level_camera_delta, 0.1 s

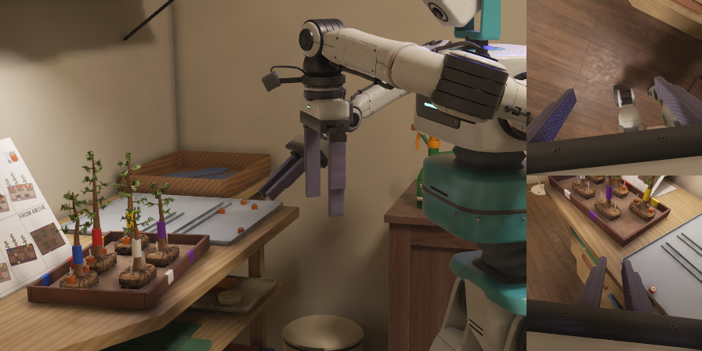R 3 439 1943, -70 59 -39, -48 0 88, 25. L 93 328 1395, 0 100 0, -21 0 98, 128. Base. Camera 559, 0 20 98, 100 2 0

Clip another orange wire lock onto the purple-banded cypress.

R489499515501517498500 L500500500
